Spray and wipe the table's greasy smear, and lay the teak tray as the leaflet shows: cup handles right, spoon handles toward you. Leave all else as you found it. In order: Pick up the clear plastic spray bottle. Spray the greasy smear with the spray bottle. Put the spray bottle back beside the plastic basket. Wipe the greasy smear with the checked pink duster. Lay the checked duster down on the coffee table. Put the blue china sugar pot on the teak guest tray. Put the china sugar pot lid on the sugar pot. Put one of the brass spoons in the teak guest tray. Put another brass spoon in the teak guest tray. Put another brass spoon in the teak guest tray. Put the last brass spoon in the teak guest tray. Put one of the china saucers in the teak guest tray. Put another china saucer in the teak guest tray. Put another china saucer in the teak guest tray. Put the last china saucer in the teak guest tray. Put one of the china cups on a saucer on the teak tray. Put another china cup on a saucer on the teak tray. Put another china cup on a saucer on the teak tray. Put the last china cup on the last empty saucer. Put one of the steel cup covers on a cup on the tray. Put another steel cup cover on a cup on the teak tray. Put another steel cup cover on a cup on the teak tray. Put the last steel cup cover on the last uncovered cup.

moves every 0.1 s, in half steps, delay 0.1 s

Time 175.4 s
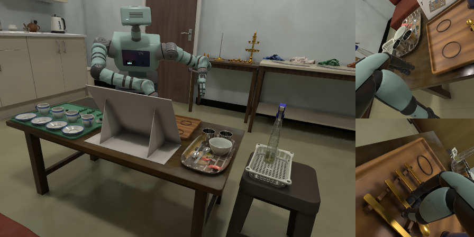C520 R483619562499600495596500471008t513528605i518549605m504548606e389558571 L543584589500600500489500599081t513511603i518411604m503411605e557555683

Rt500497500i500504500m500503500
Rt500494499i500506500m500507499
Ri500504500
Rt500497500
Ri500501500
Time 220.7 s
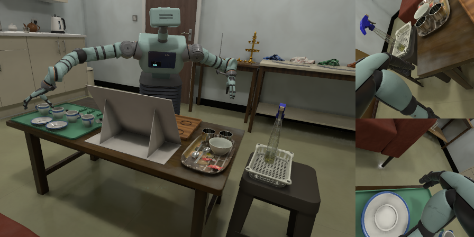C520 R325605523501600501404501472081t513477596i518601597m503602598e351542603 L588584583500600500490500599081t513511603i518411604m503411605e603555677

R502516502
hold
hold
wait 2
R502496502
R504496502
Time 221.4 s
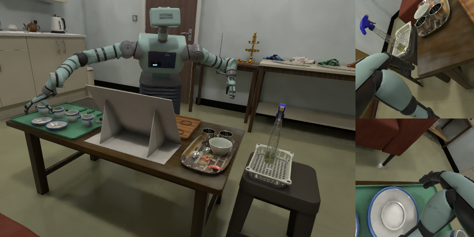C520 R325610523500600500404500472081t513477596i518601597m503602598e352546602 L588584583500600500490500599081t513511603i518411604m503411605e603555677

hold
R502496500
hold
R502496502
R502498502
R502512502498500504500
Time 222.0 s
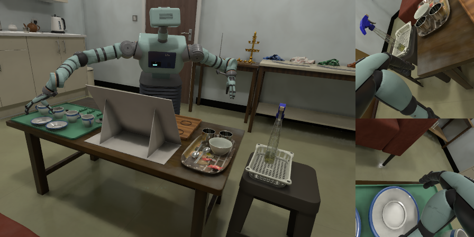C520 R326610523500600500404500472081t513477596i518601597m503602598e352546602 L588584583500600500490500599081t513511603i518411604m503411605e603555677

R504530502498500506500
R504540502498500506500
R502542502
R502532502
R500520502
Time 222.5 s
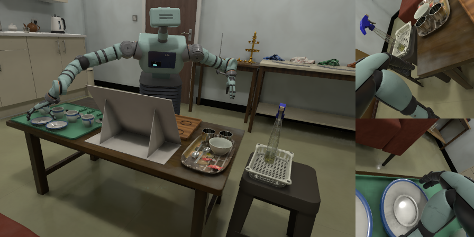C520 R326620523496600499404496472081t513477596i518601597m503602598e354551601 L588584583500600500490500599081t513511603i518411604m503411605e603555677

R500508502
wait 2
Rt500502501i500498501m500496502
Rt500505503i500496503m500494503
Rm500494503
Rt500504502i500496503m500495503
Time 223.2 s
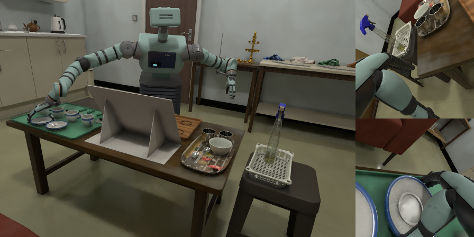C520 R326622522496600499404496472081t513479597i518599598m503599600e355553601 L588584583500600500490500599081t513511603i518411604m503411605e603555677

Ri500495503m500496503
Rt500499500i500499501m500496503
Rt500499500i500497501m500500499
Rt500504501i500496501
Rm500500499
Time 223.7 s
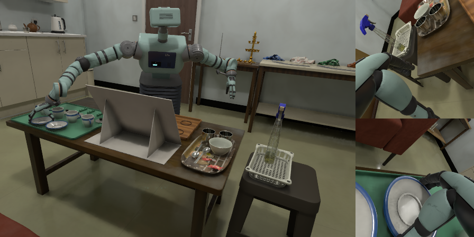C520 R326622522496600499404496472081t513481599i518596600m503593604e355553601 L588584583500600500490500599081t513511603i518411604m503411605e603555677

Rt500506502i500496502m500497501
Ri500495503
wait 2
R500486502
R500470502
R500450502
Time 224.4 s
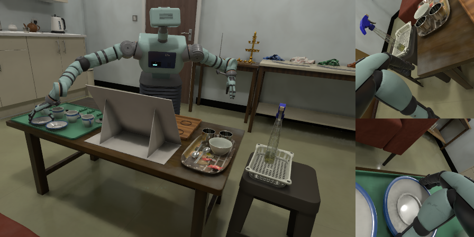C520 R326621522496600499404496472081t513485600i518596601m503593603e354552601 L588584583500600500490500599081t513511603i518411604m503411605e603555677

R504432502
R514418505500496500500e483450507
R528412506500492500500
R551428510500488500500
R573452513500482498500
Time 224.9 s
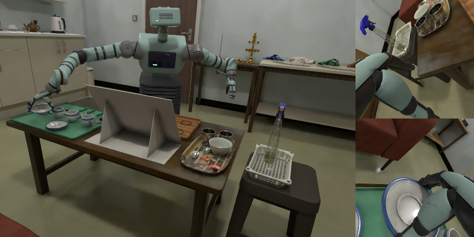C520 R329603523496600498405495469081t513485600i518596601m503593603e350540604 L588584583500600500490500599081t513511603i518411604m503411605e603555677

R591474517502478498500
R605488520502476498500
R611494520500474498500
R611498518500472498500
R611498518502472498500
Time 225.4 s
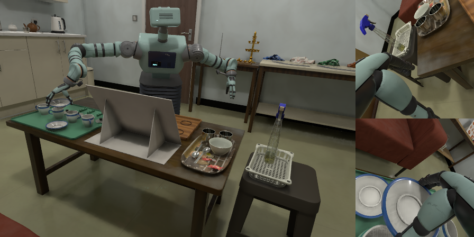C520 R355597527496600497413495450081t513485600i518596601m503593603e348534607 L588584583500600500490500599081t513511603i518411604m503411605e603555677

R611498520502474498500
R611498520502474498500
R611498518500472498500
R611498518500472498500
R609496520502474498500
